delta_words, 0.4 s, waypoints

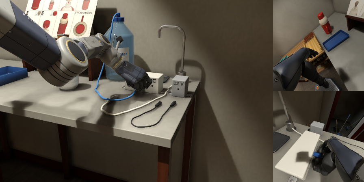R 12 306 889, 18 89 42, 92 0 -40, 11, tips 17 28 106, 17 66 108, 6 44 70, -10 41 63, -22 40 55. L -460 18 770, 3 100 1, 92 -3 -40, 96, tips 15 12 123, 21 -106 124, 4 -106 125, -13 -107 122, -28 -104 102. Camera 331, 0 34 94, 100 0 0

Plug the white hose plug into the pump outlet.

R left 27 up 41 near 34 ccw 1 close 1t500500500i500499500m500499504r500500502l500500502 L right 0
